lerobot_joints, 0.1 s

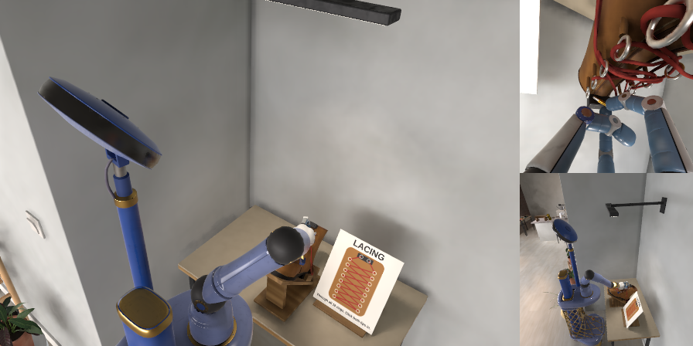R joints 75 37 64 137 -25 -29 -95, 568 -32 1062, 87 27 -41, -17 95 27, 14, tips 0 27 100, 8 3 133, -8 3 133. Torso joints 582. Base. Camera -517 -618 2174, 65 50 -57, 62 -79 2
{"j1.pos": 74.9, "j2.pos": 36.9, "j3.pos": 64.0, "j4.pos": 137.5, "j5.pos": -25.1, "j6.pos": -28.6, "j7.pos": -94.8, "grip.pos": 10, "thumb_x.pos": 0.0, "thumb_y.pos": 27.3, "thumb_z.pos": 99.7, "index_x.pos": 8.2, "index_y.pos": 3.4, "index_z.pos": 133.2, "middle_x.pos": -7.5, "middle_y.pos": 3.0, "middle_z.pos": 133.4, "t1.pos": 581.6, "forward.pos": 0.0, "left.pos": 0.0, "turn_left.pos": 0.0}

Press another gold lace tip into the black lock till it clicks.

{"j1.pos": 75.0, "j2.pos": 37.8, "j3.pos": 63.6, "j4.pos": 136.9, "j5.pos": -25.9, "j6.pos": -28.2, "j7.pos": -94.9, "grip.pos": 0, "thumb_x.pos": 0.0, "thumb_y.pos": 27.5, "thumb_z.pos": 99.6, "index_x.pos": 4.4, "index_y.pos": 2.4, "index_z.pos": 131.0, "middle_x.pos": -4.8, "middle_y.pos": 3.0, "middle_z.pos": 132.0, "t1.pos": 581.6, "forward.pos": 0.0, "left.pos": 0.0, "turn_left.pos": 0.0}
